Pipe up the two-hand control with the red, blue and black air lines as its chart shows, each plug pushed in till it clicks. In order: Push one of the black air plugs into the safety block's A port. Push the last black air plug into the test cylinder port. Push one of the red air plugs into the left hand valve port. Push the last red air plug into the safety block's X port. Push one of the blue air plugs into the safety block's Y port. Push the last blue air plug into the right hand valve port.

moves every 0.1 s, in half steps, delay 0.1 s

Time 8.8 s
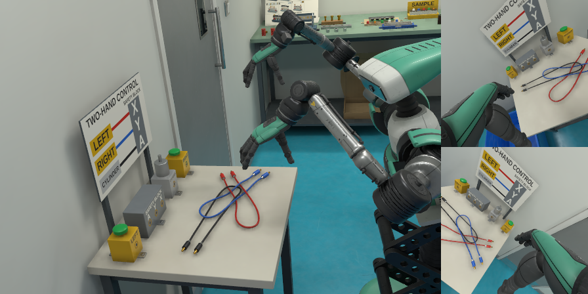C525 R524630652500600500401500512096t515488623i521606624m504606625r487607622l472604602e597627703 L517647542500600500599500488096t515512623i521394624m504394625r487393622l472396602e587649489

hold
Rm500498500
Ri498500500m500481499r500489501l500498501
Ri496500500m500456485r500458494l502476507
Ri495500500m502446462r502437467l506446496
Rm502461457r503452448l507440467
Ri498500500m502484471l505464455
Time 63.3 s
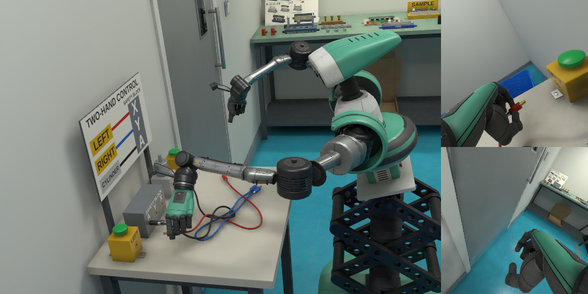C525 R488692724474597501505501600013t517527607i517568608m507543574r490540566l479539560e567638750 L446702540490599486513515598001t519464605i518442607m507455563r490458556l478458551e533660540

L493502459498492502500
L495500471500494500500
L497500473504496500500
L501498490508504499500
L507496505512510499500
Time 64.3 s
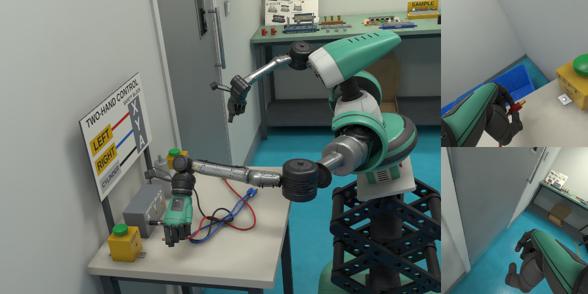C525 R488692724474597501505501600013t517527607i517568608m507543574r490540566l479539560e567638750 L447702536492600499517502598001t520464605i518442607m507455563r490458556l478458551e537660537

hold
Lt501477486
hold
L500500500502500498500
hold
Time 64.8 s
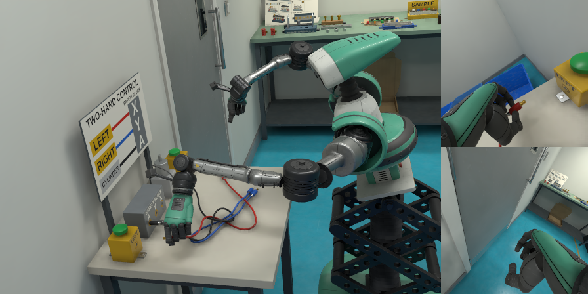C525 R488692724474597501505501600013t517527607i517568608m507543574r490540566l479539560e567639750 L447701537492600501518501598001t519464605i519442607m507455563r490458556l478458551e537660537

hold
L488500503500502500500
L471504507
L450512514500504500500
L433520518500504500500
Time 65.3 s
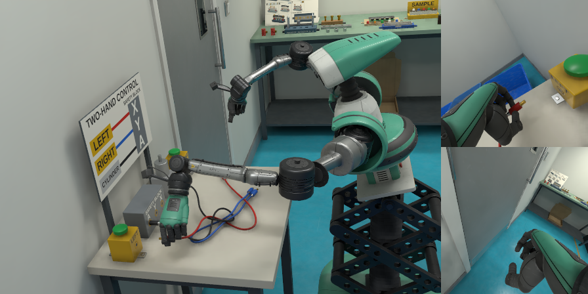C525 R489692724474597501505500600013t517527607i517568608m507543574r490540566l479539560e567639750 L443702538493600502519500598001t519464605i519442607m507455563r490458556l478458551e535660539

L434526516500504500500
L446528514
L467524508
L483516504
L494506499
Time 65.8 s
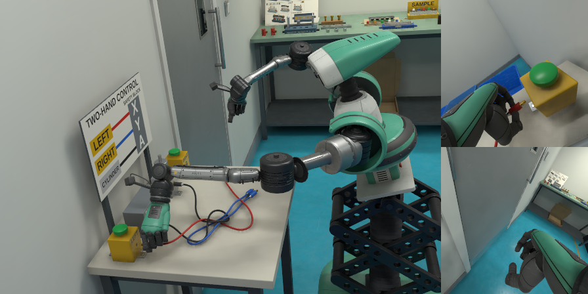C525 R488692724474597501505500600013t517527607i517568608m507543574r490540566l479539560e567639750 L429709541493600502521500598001t519465605i519442607m507455563r490458556l478458551e523662553

hold
Li506526478
hold
hold
L496498502500502498500
L494498503500504498500
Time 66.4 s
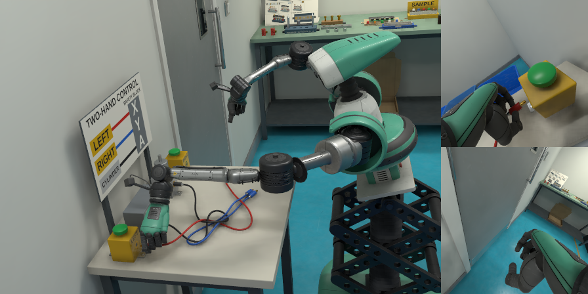C525 R488692724474597501505501600013t517527607i517568608m507543574r490540566l479539560e567639750 L429709541493600501521500598001t519465605i519442607m507455563r490458556l478458551e523663554

L491500505502504500500
L489500505502504500500
L488500503
L488500503500502500500
L490500501500504500500
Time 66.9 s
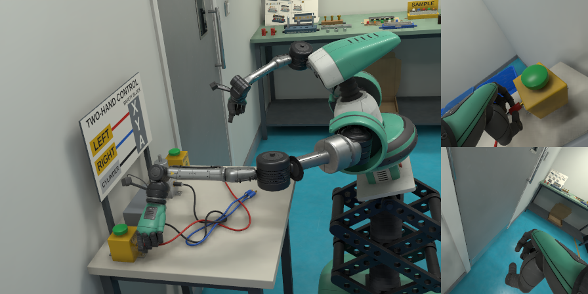C525 R488692724474597501505501600013t517527607i517568608m507543574r490540566l479539560e567639750 L426709542494600503524499597001t519465605i519442607m507455563r490458556l478458551e521663557

L490498501
L490498501500504502500
L490500503
hold
hold
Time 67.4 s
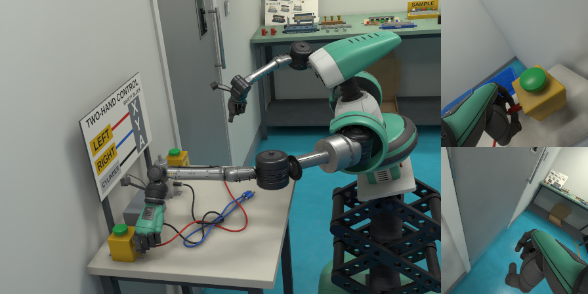C525 R489692724474597501505500600013t517527607i517568608m507543574r490540566l479539560e567639750 L425709541493600503525499597001t517464605i519442607m507455563r490458556l478458551e520663559

L496500504t503477487i506526477
L500500502
L506498503
L510496503500498498500
L508494501
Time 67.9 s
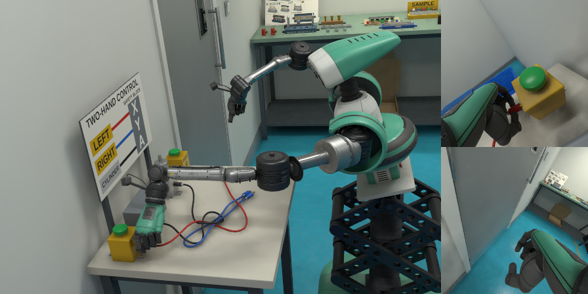C525 R488692724474597501505501600013t517527607i517568608m507543574r490540566l479539560e567639750 L425709542493600503526499597001t517465605i519442607m507455563r490458556l478458551e520663558

L504496500500498500500
L498498500
L494498501
L492498503500502500500
L492500501500504500500
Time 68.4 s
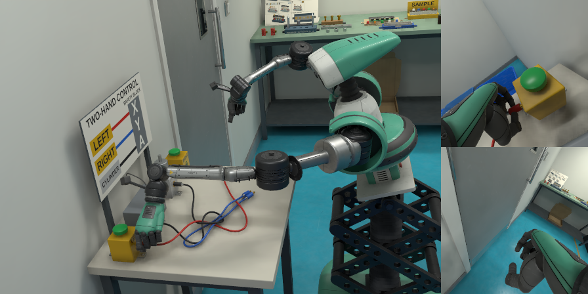C525 R488692724474597501505500600013t517527607i517568608m507543574r490540566l479539560e567639750 L425708542493600502524499597001t517465605i519442607m507455563r490458556l478458551e520663558

L490500501500504500500
L490500501500504500500
hold
Lt506477487i506525478
hold
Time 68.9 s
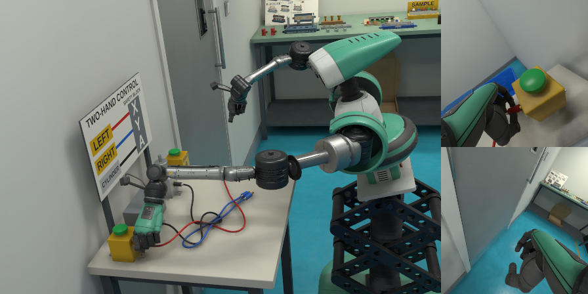C525 R489692724474597501505500600013t517527607i517568608m507543574r490540566l479539560e567639750 L424708541493600503526499597001t515465605i519442607m507455563r490458556l478458551e519663560

hold
L498500504
L502500502
L506502501500500500500e505492489
L510504501500498500500
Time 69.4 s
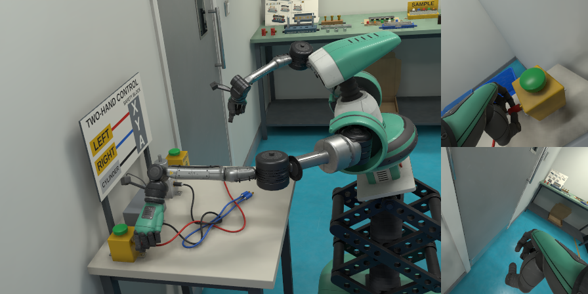C525 R489692724474597501505501600013t517527607i517568608m507543574r490540566l479539560e567639750 L425708542493600503526499596001t516465605i519442607m507455563r490458556l478458551e520663558

L508504501500496500500
L506506501500496498500
L498504502
L494502501500502500500
L492500501500504500500
